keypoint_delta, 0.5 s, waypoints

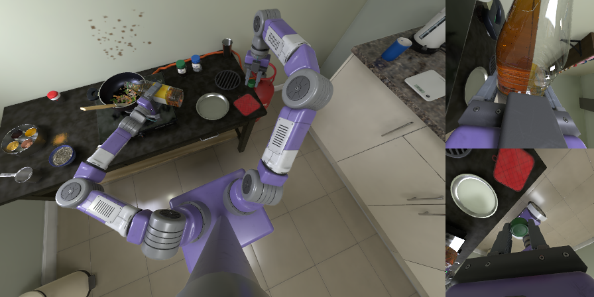R 136 527 540, -5 99 -15, 96 0 -29, 36. L -306 577 530, 44 4 90, 13 -99 -2, 76. Camera 807, 0 93 37, 100 0 0

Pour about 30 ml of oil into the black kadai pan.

R500500500507500497492500502 L501496499494502501504493499
